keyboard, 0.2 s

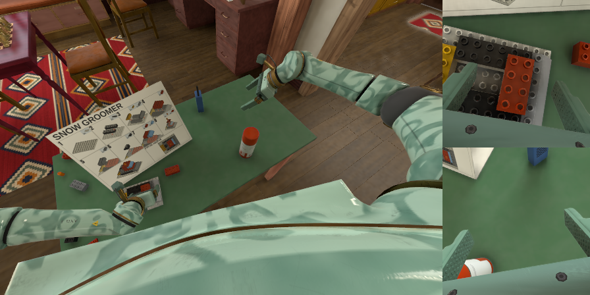R 107 461 493, -63 76 16, 24 0 97, 110. L -310 638 145, -21 81 55, 93 0 36, 90. Base. Camera 686, 0 88 48, 100 0 0

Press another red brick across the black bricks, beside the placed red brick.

L> d1 r14
